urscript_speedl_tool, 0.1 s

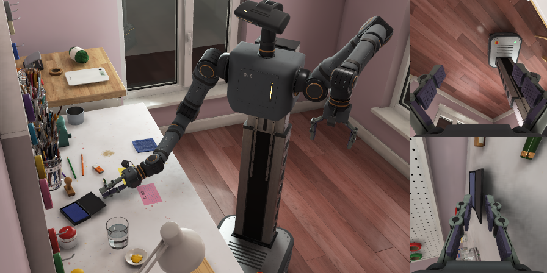R -356 1307 1562, -84 31 -46, 23 95 21, 22. L 436 893 1343, 0 100 0, -92 0 39, 106. Camera 1346, 2 55 84, 100 -3 0

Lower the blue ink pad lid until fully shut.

speedl(in_tool([-0.011, -0.003, 0.047, 0.00, 0.00, 0.00]), a=5) # right
rq_move(201) # right
speedl(in_tool([0.000, -0.004, 0.001, 0.00, 0.00, 0.00]), a=5) # left
rq_move(0) # left
